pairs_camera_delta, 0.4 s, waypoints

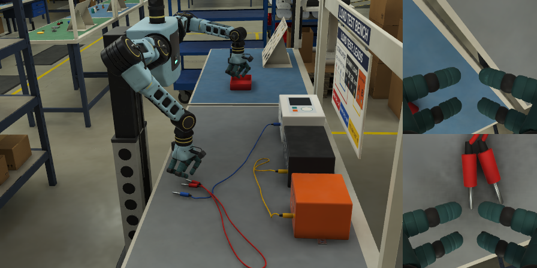R -57 152 1568, 2 91 42, -62 34 -71, 14, tips 19 -15 109, 19 15 109, -19 15 109, -19 -15 109. L 185 -279 2227, 4 92 40, -71 30 -63, 16, tips 19 16 109, 19 -16 109, -19 -16 109, -19 16 109. Base. Camera 776, -4 -92 -40

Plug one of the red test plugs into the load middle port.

R: position x=-5 y=+22 z=+12 rotation rx=+0.7 ry=-0.4 rz=+0.6 grip=-10 thumb thumb_x=+0 thumb_y=+5 thumb_z=+0 index index_x=+0 index_y=-5 index_z=+0 middle middle_x=+0 middle_y=-5 middle_z=+0 ring ring_x=+0 ring_y=+5 ring_z=+0 | L: position x=+0 y=+0 z=+0 rotation rx=-0.2 ry=-0.1 rz=-0.2 grip=-1 thumb thumb_x=+0 thumb_y=-1 thumb_z=-1 index index_x=+0 index_y=+1 index_z=+0 middle middle_x=+0 middle_y=+0 middle_z=+0 ring ring_x=+0 ring_y=+0 ring_z=+0 | base forward=+0 left=+0 turn_left=+0.0
